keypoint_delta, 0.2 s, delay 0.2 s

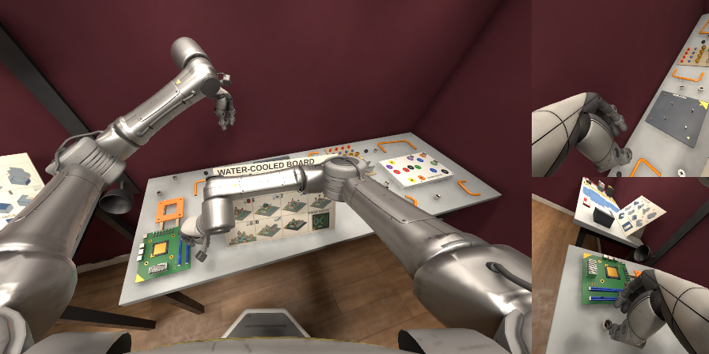R -222 589 239, 0 100 -2, -94 1 34, 27, tips 15 30 134, 25 73 135, 7 73 135, -11 43 70. L -142 345 579, 2 99 -16, -21 -15 -97, 29, tips 15 -28 134, 26 -73 136, 7 -73 136, -11 -43 71. Base. Camera 1458, 0 74 68, 100 0 0

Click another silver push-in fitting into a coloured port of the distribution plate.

R499514499505501503496500505t499497501i500502500m500502500r500500501 L500500500500500500500500500t500500500i500500500r500500500 B500500500
